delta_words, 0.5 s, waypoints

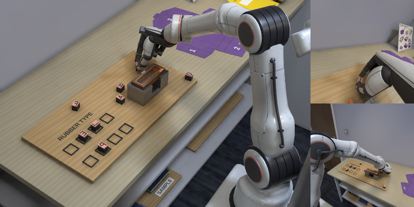R -11 1058 1400, -37 93 -3, -14 -3 99, 10, tips 21 43 177, 23 85 179, 9 62 105, -14 57 94, -30 55 84. Base. Camera 1106, 3 67 74, 100 -4 0

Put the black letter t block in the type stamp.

R up 8 tipaway 0 close 10t502520495i503480493m500500492r500500492l501502493 B500500500
